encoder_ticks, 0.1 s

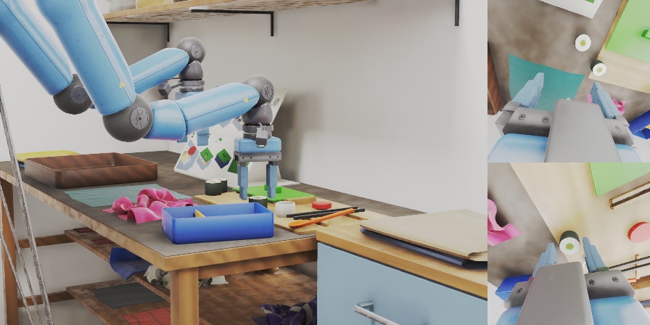R joints -3 21 83 0 -104 -69, 558 -193 50, 0 0 -100, 95 -31 0, 53. L joints -7 30 85 0 -115 7, 593 150 140, 0 0 -100, 0 -100 0, 94. Torso joints 677. Base. Camera -428 -1612 344, 55 82 -13, 83 -56 -1
2017,2282,2994,2048,865,1258,53,1965,2388,3012,2048,743,2132,94,677,0,0,2048

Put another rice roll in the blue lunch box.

2018,2279,2963,2048,899,1257,50,1965,2388,3012,2048,744,2132,94,677,0,0,2048
